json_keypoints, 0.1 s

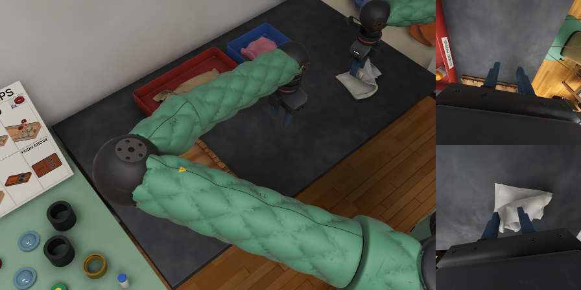R 652 -329 64, 0 -1 -100, 18 -98 1, 38. L 610 65 153, 1 0 -100, -100 0 -1, 36. Base. Camera 106 683 1091, 46 -37 -81, -62 -78 0
{"right": {"points": [652.5, -328.5, 183.8, 647.1, -300.5, 63.6, 657.4, -357.9, 63.9]}, "left": {"points": [609.3, 65.3, 273.1, 582.1, 64.9, 152.9, 637.9, 64.8, 153.2]}, "base": [0.0, 0.0, 0.000]}

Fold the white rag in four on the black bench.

{"right": {"points": [656.3, -314.4, 174.5, 653.5, -286.2, 54.3, 659.2, -344.2, 54.7]}, "left": {"points": [612.7, 91.9, 273.1, 585.4, 91.8, 153.0, 641.2, 91.8, 153.2]}}
